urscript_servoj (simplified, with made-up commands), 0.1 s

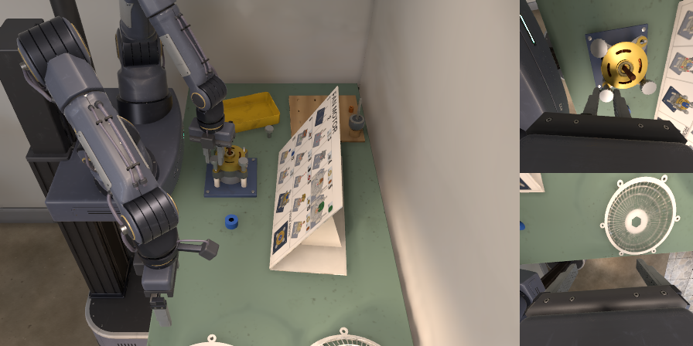R joints 21 1 -37 101 -11 62 -53, 231 -542 256, 0 0 -100, 0 -100 0, 110. L joints -73 49 -29 118 16 34 112, 275 -59 120, 0 0 -100, 97 -23 0, 24. Torso joints 581. Base. Camera 402 -1026 1086, 0 69 -73, 100 0 0
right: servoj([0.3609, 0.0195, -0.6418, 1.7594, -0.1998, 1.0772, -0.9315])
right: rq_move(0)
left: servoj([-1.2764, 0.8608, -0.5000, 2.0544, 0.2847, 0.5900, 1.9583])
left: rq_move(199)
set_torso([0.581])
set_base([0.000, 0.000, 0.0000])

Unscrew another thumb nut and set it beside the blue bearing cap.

left: servoj([-1.3725, 0.9080, -0.6245, 2.0569, 0.4637, 0.6220, 2.3223])
left: rq_move(254)
set_base([0.000, 0.000, -0.0003])
